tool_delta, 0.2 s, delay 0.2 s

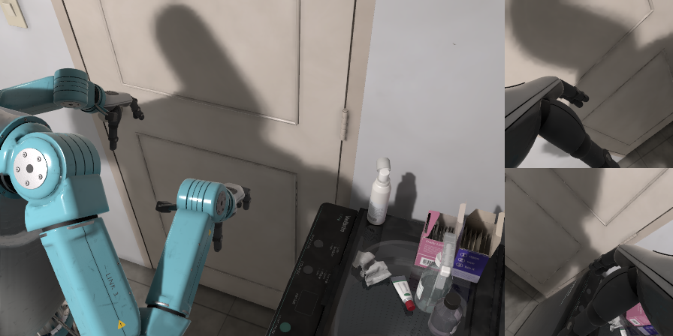R -90 841 666, 0 100 0, 39 0 92, 96, tips 15 -12 123, 21 106 124, 4 106 125. L -349 815 947, 0 100 0, -39 0 -92, 96, tips 15 12 123, 21 -106 124, 4 -106 125. Camera 1090, -4 71 70, 100 5 0

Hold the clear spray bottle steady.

R500500539 L500500540
